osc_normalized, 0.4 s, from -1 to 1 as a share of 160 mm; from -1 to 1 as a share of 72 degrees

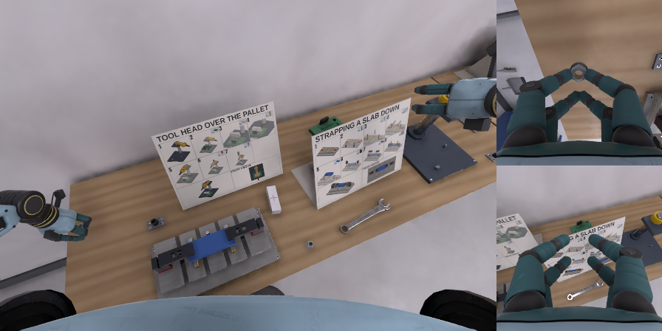R 498 -389 1269, 76 7 -64, 9 -100 0, 24, tips 19 -20 131, 19 20 131, -19 20 131, -19 -20 131. L 317 526 900, 0 3 -100, 23 -97 -2, 12, tips 19 13 129, 19 -15 130, -19 -4 130, -19 6 130. Base. Head 0 57. Camera 122 1 1588, 54 0 -84, 0 -100 0

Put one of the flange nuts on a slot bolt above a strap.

[-0.001, 0.006, 0.002, 0.000, 0.000, 0.000, 0.57, 0.000, 0.000, 0.000, 0.000, 0.000, 0.000, 0.000, 0.000, 0.000, 0.000, 0.000, 0.000, 0.000, 0.004, -0.003, 0.000, 0.000, 0.000, 1.00, 0.001, 0.000, 0.006, 0.000, 0.000, -0.006, 0.000, 0.000, 0.000, 0.000, 0.000, 0.000, -0.104, -0.166, 0.101, 0.000, 0.000]
